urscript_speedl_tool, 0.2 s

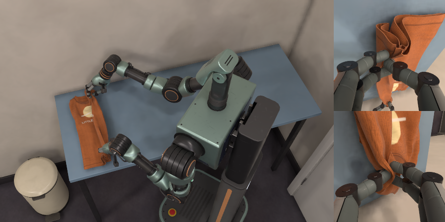R -367 1551 1119, -52 84 -16, -80 -55 -25, 0, tips 0 -6 143, 12 8 146, -12 8 146. L -265 1553 804, -38 86 34, -92 -29 -28, 0, tips 0 0 141, 12 -8 147, -12 -1 143. Base. Camera 1616, 1 84 55, 100 -1 0

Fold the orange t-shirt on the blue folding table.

speedl(in_tool([-0.001, -0.045, -0.006, 0.00, 0.00, 0.00]), a=5) # right
rq_move(255) # right
set_thumb([0.000, 0.000, 0.000]) # right
set_index([0.000, 0.000, 0.000]) # right
set_middle([0.000, 0.000, 0.000]) # right
speedl(in_tool([0.001, -0.048, 0.003, 0.08, 0.01, -0.04]), a=5) # left
rq_move(255) # left
set_thumb([0.000, 0.000, 0.000]) # left
set_index([0.000, 0.000, 0.000]) # left
set_middle([0.000, 0.000, 0.000]) # left
set_base([0.000, 0.000, 0.00])
